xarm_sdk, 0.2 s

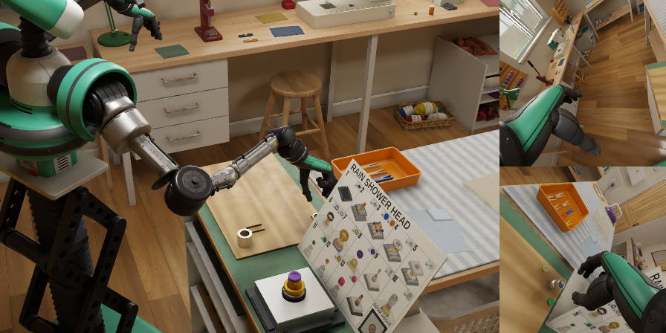R 421 -588 129, -15 -26 -95, 89 -46 -2, 37, tips 15 21 124, 24 72 126, 6 73 125, -10 41 66, -21 39 60. L 453 88 404, 0 0 -100, -100 0 0, 96, tips 15 12 123, 21 -106 124, 4 -106 125, -13 -107 122, -28 -104 102. Base. Camera -844 -1313 1189, 66 50 -56, 61 -80 0
right.set_servo_cartesian([420.9, -587.7, 128.5, -178.8, 17.3, 63.0])
right.set_gripper_position(325)
right.move_thumb(15.2, 20.8, 124.5)
right.move_index(23.8, 72.2, 125.6)
right.move_middle(6.2, 72.8, 125.2)
right.move_ring(-9.7, 40.7, 65.7)
right.move_little(-21.0, 38.7, 59.9)
left.set_servo_cartesian([453.4, 88.2, 404.2, 179.9, 0.1, -90.0])
left.set_gripper_position(850)
left.move_thumb(15.1, 12.0, 123.1)
left.move_index(21.1, -105.7, 124.2)
left.move_middle(4.0, -106.2, 125.3)
left.move_ring(-12.5, -106.9, 121.6)
left.move_little(-28.1, -104.4, 102.2)
base.move(0.0, 0.0, 0.0)

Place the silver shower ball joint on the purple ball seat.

right.set_servo_cartesian([420.6, -587.0, 88.1, -179.2, 17.1, 62.8])
right.set_gripper_position(328)
right.move_thumb(14.5, 20.1, 124.5)
right.move_ring(-9.7, 40.8, 65.7)
right.move_little(-20.8, 38.7, 59.9)
left.set_servo_cartesian([453.2, 88.3, 404.4, 179.9, 0.1, -90.0])
base.move(-0.1, 0.1, 0.0)
